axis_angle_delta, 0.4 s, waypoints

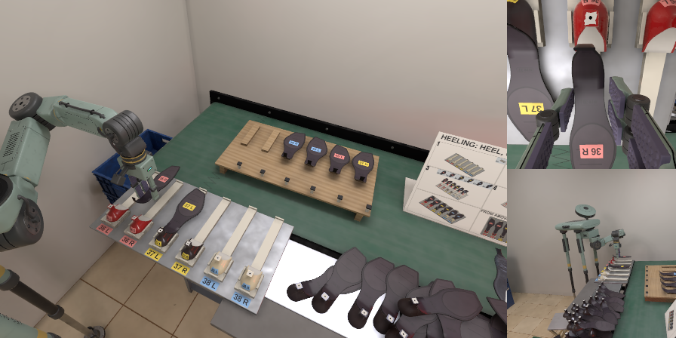R 536 -43 136, 1 0 -100, -30 95 0, 37. Base. Camera 341 -634 783, 54 46 -70, 67 -74 3

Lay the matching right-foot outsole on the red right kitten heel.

position: 0.2 0.0 -0.1; rotation: -0.67 0.74 0.03 0.3; gripper: 2.8
base: -0.7 -0.1 -0.4
